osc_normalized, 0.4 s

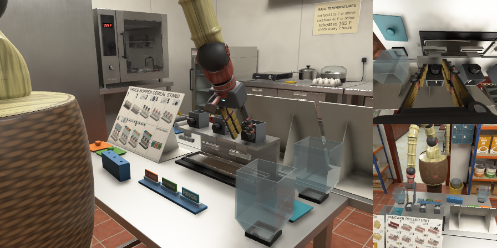R 615 -271 189, 53 -10 -84, 20 98 1, 42. Base. Camera -208 -598 435, 81 53 -24, 54 -84 -2

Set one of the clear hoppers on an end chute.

[-0.013, 0.005, 0.008, 0.000, 0.000, 0.000, 0.36, 0.000, 0.000, 0.000]
